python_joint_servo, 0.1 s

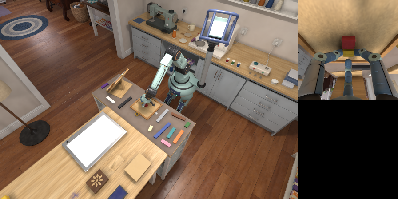R joints -1 22 105 -33 48 55, 456 -89 893, 0 -40 -92, 87 -45 20, 24, tips 0 -22 147, 19 12 147, -13 8 144. Torso joints 210. Base. Camera 1129 563 2126, -47 -40 -79, -65 76 0
arm.servo_j([-0.025, 0.380, 1.839, -0.577, 0.842, 0.954])
arm.gripper.move(0.024)
arm.move_thumb(0.000, -0.022, 0.147)
arm.move_index(0.019, 0.012, 0.147)
arm.move_middle(-0.013, 0.008, 0.144)
torso.move(0.210)
base.move(0.000, 0.000, 0.000)

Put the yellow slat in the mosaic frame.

arm.servo_j([-0.030, 0.383, 1.843, -0.580, 0.838, 0.963])
arm.gripper.move(0.009)
arm.move_thumb(0.000, -0.017, 0.145)
arm.move_index(0.014, 0.005, 0.145)
